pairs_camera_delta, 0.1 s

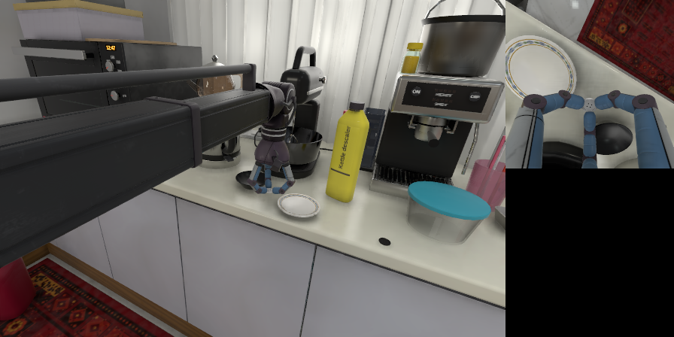R 44 61 695, -4 91 41, -89 -22 40, 18, tips 0 -18 132, 15 8 132, -14 8 132. Camera 1154, 4 -91 -41

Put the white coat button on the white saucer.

position x=+57 y=+11 z=-20 rotation rx=+0.0 ry=+0.1 rz=-0.2 grip=-15 thumb thumb_x=+0 thumb_y=+4 thumb_z=-3 index index_x=-6 index_y=-4 index_z=-4 middle middle_x=+5 middle_y=-4 middle_z=-4
